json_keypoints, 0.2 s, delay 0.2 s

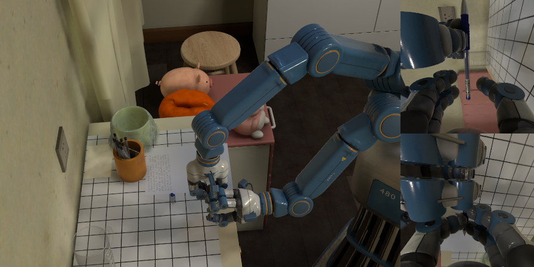R 564 -390 141, 6 -4 -100, 76 -64 7, 0, tips 0 -12 108, 15 8 112, -15 8 112. L 597 -332 131, 76 -65 0, 1 0 -100, 28, tips 0 26 116, 15 -24 118, -15 -24 118. Camera 1230 221 1248, -52 -48 -70, -66 75 -3
{"right": {"points": [556.8, -385.4, 261.2, 556.0, -383.7, 140.8, 571.2, -396.5, 142.2], "thumb": [0.0, -12.1, 108.0], "index": [15.4, 8.5, 111.5], "middle": [-15.2, 8.4, 111.8]}, "left": {"points": [505.4, -254.4, 130.1, 596.8, -332.3, 106.9, 596.4, -332.4, 154.4], "thumb": [0.0, 25.8, 116.0], "index": [15.2, -24.3, 117.6], "middle": [-15.2, -24.4, 117.6]}}

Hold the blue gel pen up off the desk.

{"right": {"thumb": [0.0, -7.9, 104.9], "index": [15.3, 3.7, 107.8], "middle": [-15.2, 3.7, 108.7]}, "left": {"points": [505.3, -254.3, 130.1, 596.7, -332.2, 114.8, 596.4, -332.3, 146.7], "thumb": [0.0, 17.6, 116.0], "index": [15.2, -15.4, 117.8], "middle": [-15.2, -15.4, 117.8]}}
